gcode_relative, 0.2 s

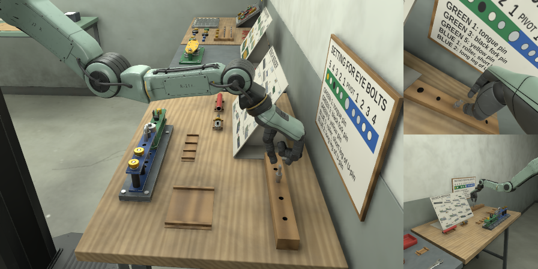R 847 -85 123, 0 0 -100, 100 -9 0, 8, tips 19 37 149, 21 75 150, 8 52 90, -13 48 80. Base. Camera 726 -834 626, -11 86 -50, 99 12 -1

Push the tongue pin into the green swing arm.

G91 G1 X0.2 Y6.2 Z-13.9 A0.0 B0.0 C0.0 S7.5
